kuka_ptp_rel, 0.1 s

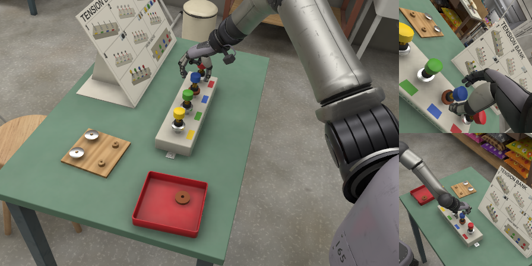R joints 151 50 -67 81 -110 43 73, 274 -638 117, 0 0 -100, 94 -34 0, 51, tips 13 7 105, 20 71 106, 5 71 105, -8 34 55. Torso joints 774. Base. Camera 399 200 724, -13 -70 -70, -99 9 10

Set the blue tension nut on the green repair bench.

GRIP(49.1)
SET_thumb({thumb_x 0.1, thumb_y 1.8, thumb_z 0.0})
SET_index({index_x -0.9, index_y -2.0, index_z 0.1})
SET_middle({middle_x 0.0, middle_y -2.0, middle_z 0.0})
